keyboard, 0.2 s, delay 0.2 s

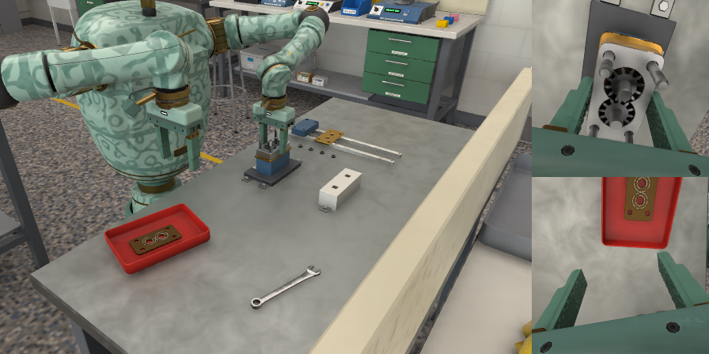R -177 417 772, 0 100 0, -80 0 60, 74. L 21 547 1083, 0 100 0, -80 0 60, 54. Base. Camera 629, 0 51 86, 100 0 0

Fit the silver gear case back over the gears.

L> d1 f1 s1 z20
